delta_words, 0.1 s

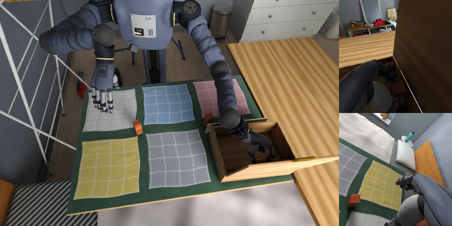R -212 569 472, 0 100 0, -10 0 -100, 96, tips 15 -12 123, 21 106 124, 4 106 125, -13 107 122, -28 104 102. L 349 701 268, 17 81 -55, -99 13 -11, 25, tips 15 -27 124, 23 -68 125, 6 -67 125, -10 -43 55, -22 -42 51. Base. Camera 799, 0 82 58, 100 0 0

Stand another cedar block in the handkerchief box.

R right 0 tipaway 0t500500500 L near 1 tipaway 0 close 15t502484495i500507499m499508497r500500500l501500500
